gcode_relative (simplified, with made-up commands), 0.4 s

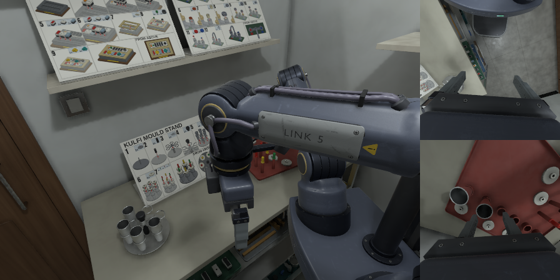R -62 -767 133, 4 -2 -100, 56 83 1, 57. L 376 23 376, 0 0 -100, 0 100 0, 110. Base. Camera 424 317 727, -5 -86 -51, -99 11 -9

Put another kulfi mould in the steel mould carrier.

T1 G91 G1 X-8.0 Y-6.6 Z-0.1 A-0.2 B-0.4 C0.0 S57.0
T2 G91 G1 X-0.1 Y0.3 Z0.0
